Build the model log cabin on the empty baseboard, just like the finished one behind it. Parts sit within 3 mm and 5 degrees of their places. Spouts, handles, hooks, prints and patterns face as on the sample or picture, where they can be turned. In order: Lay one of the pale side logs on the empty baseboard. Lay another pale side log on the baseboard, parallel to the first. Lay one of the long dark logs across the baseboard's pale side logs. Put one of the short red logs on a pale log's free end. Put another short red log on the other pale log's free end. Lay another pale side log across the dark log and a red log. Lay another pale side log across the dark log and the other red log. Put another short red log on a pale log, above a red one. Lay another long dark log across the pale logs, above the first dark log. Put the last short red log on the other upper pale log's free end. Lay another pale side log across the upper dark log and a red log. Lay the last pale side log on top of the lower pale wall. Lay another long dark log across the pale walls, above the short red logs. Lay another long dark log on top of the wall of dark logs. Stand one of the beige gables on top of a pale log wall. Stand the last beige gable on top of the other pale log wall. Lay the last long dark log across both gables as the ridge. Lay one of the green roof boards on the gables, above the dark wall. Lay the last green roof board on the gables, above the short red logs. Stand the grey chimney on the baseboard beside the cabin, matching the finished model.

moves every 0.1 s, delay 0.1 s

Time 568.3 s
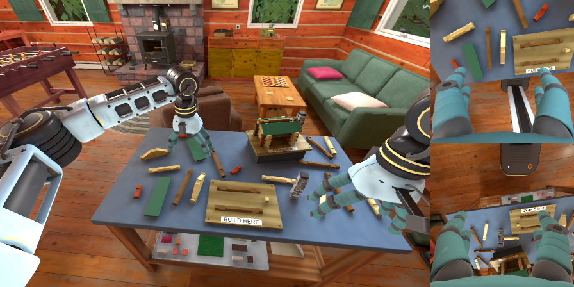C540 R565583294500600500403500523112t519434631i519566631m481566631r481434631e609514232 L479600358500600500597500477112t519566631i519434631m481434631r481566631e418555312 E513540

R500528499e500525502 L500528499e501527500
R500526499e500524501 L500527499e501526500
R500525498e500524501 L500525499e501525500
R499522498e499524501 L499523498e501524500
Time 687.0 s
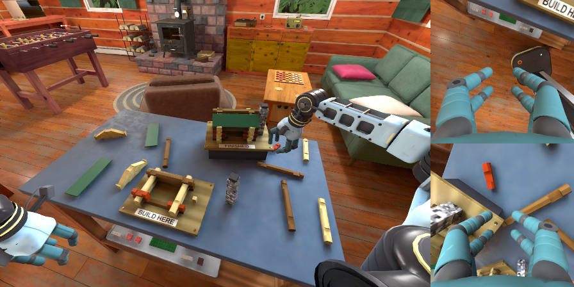C542 R567620381483596521551527418030t519477631i519524631m481523631r481476631e606561299 L411611282500600500600500502031t518524631i519477631m481476631r481524631e375559215 E477542

R526527533503494499500e482507521
R512528527
R505523519
R500514509
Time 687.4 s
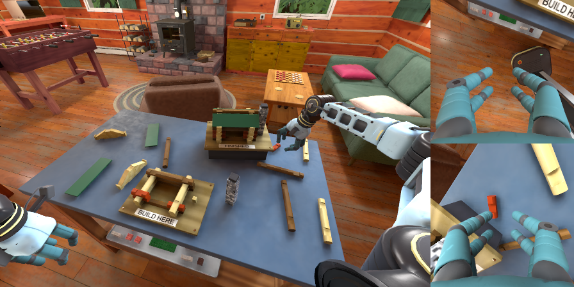C542 R576630392482596522557529423030t519477631i519524631m481523631r481476631e600564306 L411611282500600500600500502031t518524631i519477631m481476631r481524631e375559214 E477542

R499506503
hold
hold
R499499499501500500500
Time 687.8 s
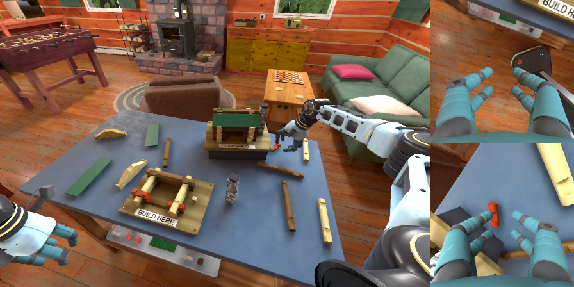C542 R576632394482596523557529423030t519477631i519524631m481523631r481476631e599564307 L411611282500600500600500502031t518524631i519477631m481476631r481524631e375559214 E477542

hold
R499499498
hold
hold
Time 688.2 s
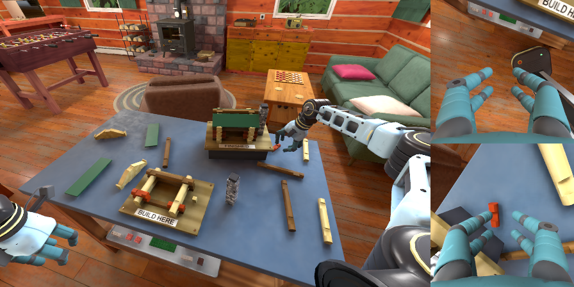C542 R576632393482596524557529423030t519477631i519524631m481523631r481476631e600564307 L411611282500600500600500502031t518524631i519477631m481476631r481524631e375559214 E477542

hold
hold
R499499499
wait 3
Rt500491501i500497501m500497501r500494501
Rt500488502i500493499m500494499r500493501
Rt500488501m500494498r500493501
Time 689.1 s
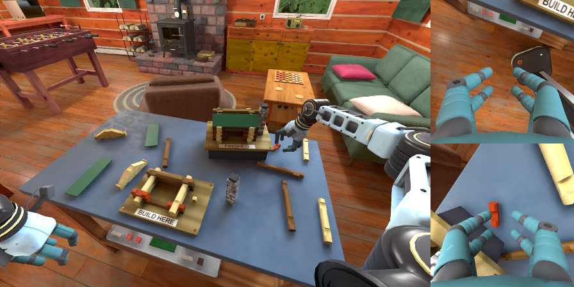C542 R576632393482596524557529423035t519470632i519521631m481521631r481473631e600564307 L411611282500600500600500502031t518524631i519477631m481476631r481524631e375559214 E477542

Rt500490500i500493498m500493498r500493500
Rt500491499i500493498m500494498r500493500
Rt500492499i500494498m500495499r500493500
Ri500495498m500495499r500493500
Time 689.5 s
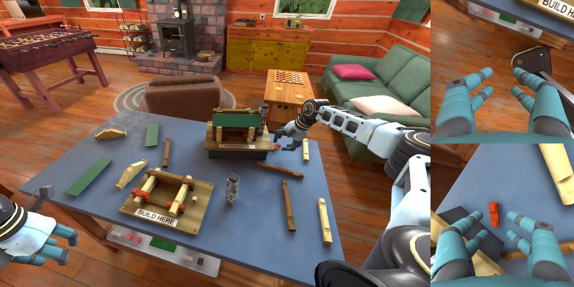C542 R576632393482596524557529423039t519458631i519513629m481514629r481465632e600564307 L411611282500600500600500502031t518524631i519477631m481476631r481524631e375559214 E477542

Ri500495499r500493500
Ri500496499m500496499r500494500
Ri500496499m500496499r500494499
Ri500496499m500496499
